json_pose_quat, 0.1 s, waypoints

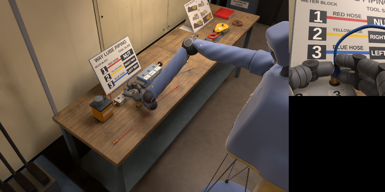R 986 -3 76, 98 -18 -1, -18 -98 1, 2, tips 0 -16 159, 15 6 161, -15 13 160. Base. Camera 3 1018 1294, 46 -57 -68, -79 -61 -2
{"arm": {"position": [0.986, -0.003, 0.076], "rotation": [0.069, 0.707, -0.059, 0.701], "gripper": 0.002, "thumb": [0.000, -0.016, 0.159], "index": [0.015, 0.006, 0.161], "middle": [-0.015, 0.013, 0.160]}, "base": [0.000, 0.000, 0.000]}

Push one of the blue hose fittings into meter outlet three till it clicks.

{"arm": {"position": [0.986, -0.003, 0.064], "rotation": [0.069, 0.709, -0.061, 0.699], "gripper": 0.000, "thumb": [0.000, 0.003, 0.148], "index": [0.015, -0.009, 0.151], "middle": [-0.015, -0.003, 0.152]}, "base": [0.000, 0.001, 0.001]}
